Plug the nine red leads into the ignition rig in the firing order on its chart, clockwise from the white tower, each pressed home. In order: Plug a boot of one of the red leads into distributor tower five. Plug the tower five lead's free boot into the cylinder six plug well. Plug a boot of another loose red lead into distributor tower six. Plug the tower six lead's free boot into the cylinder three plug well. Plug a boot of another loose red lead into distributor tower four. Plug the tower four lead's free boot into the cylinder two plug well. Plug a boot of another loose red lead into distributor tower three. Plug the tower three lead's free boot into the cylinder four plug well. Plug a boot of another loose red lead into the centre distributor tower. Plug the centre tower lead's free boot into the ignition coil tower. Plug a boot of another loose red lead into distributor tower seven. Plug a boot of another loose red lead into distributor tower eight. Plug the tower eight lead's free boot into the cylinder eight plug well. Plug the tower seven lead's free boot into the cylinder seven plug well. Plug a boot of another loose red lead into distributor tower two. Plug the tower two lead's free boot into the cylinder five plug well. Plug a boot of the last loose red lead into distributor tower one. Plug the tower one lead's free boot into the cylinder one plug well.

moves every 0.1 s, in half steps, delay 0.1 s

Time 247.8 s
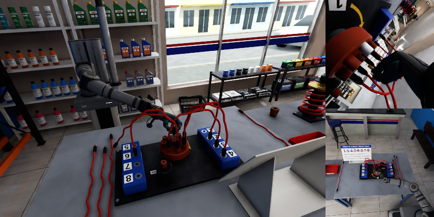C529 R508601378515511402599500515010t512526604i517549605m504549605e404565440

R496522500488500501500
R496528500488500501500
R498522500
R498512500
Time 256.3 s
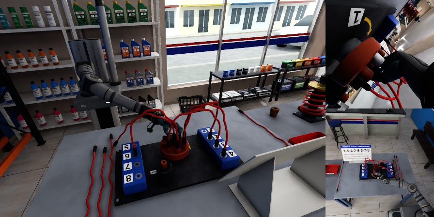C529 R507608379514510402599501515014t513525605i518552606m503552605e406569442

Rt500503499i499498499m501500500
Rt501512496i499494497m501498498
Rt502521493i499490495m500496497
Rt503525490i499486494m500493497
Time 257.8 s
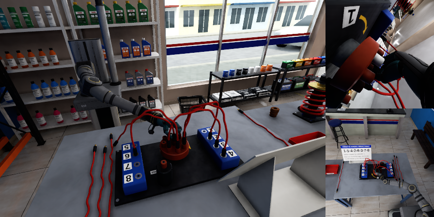C529 R507608378516510402598487515010t512528604i520549605m503552605e405572442

R496510496
R496514498500500498500
R494516499t506527488m501489495
R496516502
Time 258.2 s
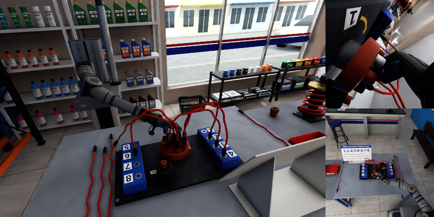C529 R507609378516509402598485515010t510529604i519550605m503553605e405573442

R498514502
R500514502502500504500t508525489i498482492m500488495
R502512502501500508500
R502512500501500512500
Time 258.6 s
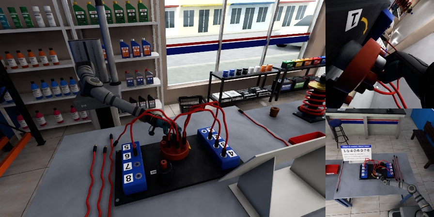C529 R507609378516509402598485515010t510529604i518550605m504553605e405574442

R500510500500500514500
Rt509526488
hold
hold
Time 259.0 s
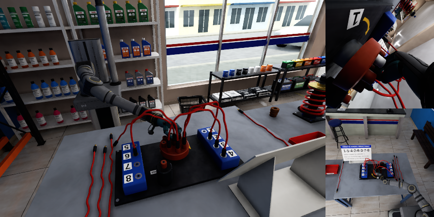C529 R507609378515509402599491514010t511529604i518550605m503552605e406572442

R500504500501500510500
R502498500500500518500t507520492i499486494m500491496
Rt502507498i499495498m500497499
R500500500t499500500i500501500m500501500
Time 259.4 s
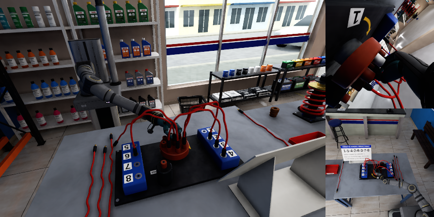C529 R507609378514510402599498514010t513528604i518550605m503551605e406570442

Rt498500499i500502500m500503500
Rt499500499i500502500m500503500
Rt499499499i500502500m500503500
Rt500495500i500505500m500506500
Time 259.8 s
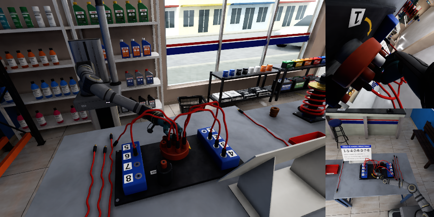C529 R507609378514510402599499514015t511525604i518553605m503554605e406569442

Rt501492500i500507500m500506500
Rt502494500m500504500
hold
R498496504t501500500e494504497
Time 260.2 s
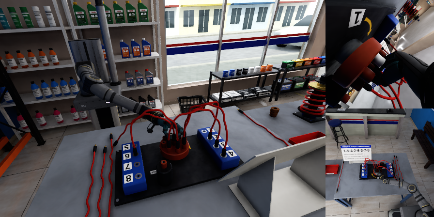C529 R507609378514510402599499514027t512519604i518559605m503559605e406569442

R496486522m500502501e483492492
R491472543e477476485
R490450557e474460483
R490438559500500502500m500499500
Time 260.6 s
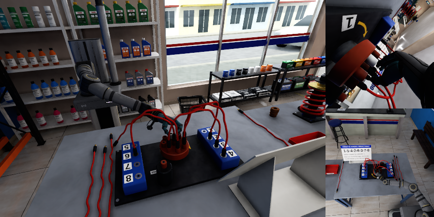C529 R507606384515511402599499515028t513519604i518560605m503560606e404568441

R490434551
R492442539
R493462523
hold
